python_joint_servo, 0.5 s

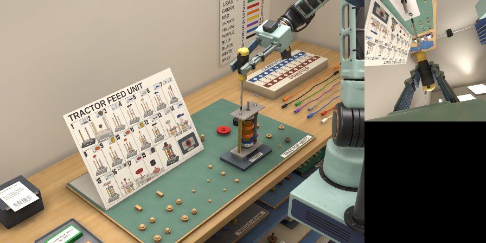R joints 52 26 17 103 48 98 46, 420 -41 1154, 7 94 -34, -100 8 1, 30. Torso joints 353. Base. Camera -379 981 1748, 62 -60 -52, -71 -70 -4
arm.servo_j([0.916, 0.450, 0.291, 1.800, 0.837, 1.708, 0.800])
arm.gripper.move(0.030)
torso.move(0.353)
base.move(0.000, 0.000, 0.000)

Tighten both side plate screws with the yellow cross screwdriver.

arm.servo_j([0.893, 0.547, 0.346, 1.687, 0.735, 1.767, 0.790])
arm.gripper.move(0.000)
